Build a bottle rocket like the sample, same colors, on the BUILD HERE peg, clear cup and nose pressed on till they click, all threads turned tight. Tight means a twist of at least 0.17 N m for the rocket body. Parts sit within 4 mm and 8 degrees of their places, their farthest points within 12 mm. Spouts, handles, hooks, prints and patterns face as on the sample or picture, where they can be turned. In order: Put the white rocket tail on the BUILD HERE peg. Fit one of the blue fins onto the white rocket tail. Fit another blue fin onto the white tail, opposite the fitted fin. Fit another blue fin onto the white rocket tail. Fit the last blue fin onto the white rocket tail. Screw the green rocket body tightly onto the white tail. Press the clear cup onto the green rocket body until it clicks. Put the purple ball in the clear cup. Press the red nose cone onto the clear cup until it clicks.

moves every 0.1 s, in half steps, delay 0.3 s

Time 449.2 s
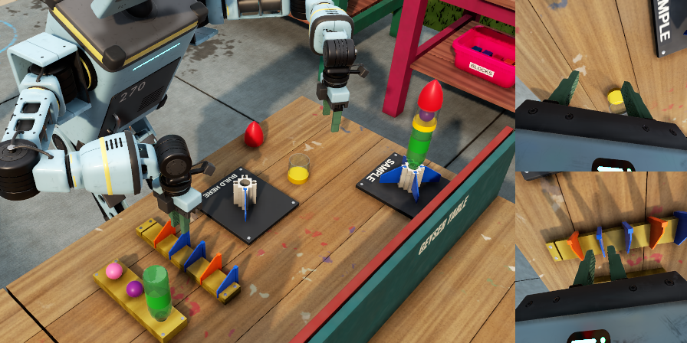C542 R457757481500600501575500434022e382700467 L553750577500600500520500402070e537694653

hold
hold
R503514500
R501530499e503504500
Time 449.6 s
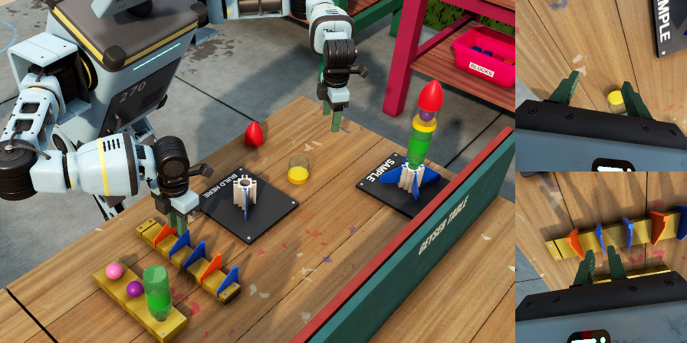C542 R456757481500600500574500433022e381700467 L553750577500600500520500402070e537694653

R501548499500502500500
R501554499
R500550500
R500536500500500500478
